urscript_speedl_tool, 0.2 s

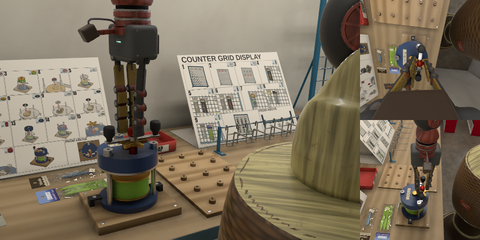R -83 195 648, 0 100 0, 60 0 -80, 24. Camera 385, 1 28 96, 100 -2 0

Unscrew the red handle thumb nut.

speedl(in_tool([-0.002, 0.000, 0.002, 0.01, -0.01, 2.02]), a=5)
rq_move(236)
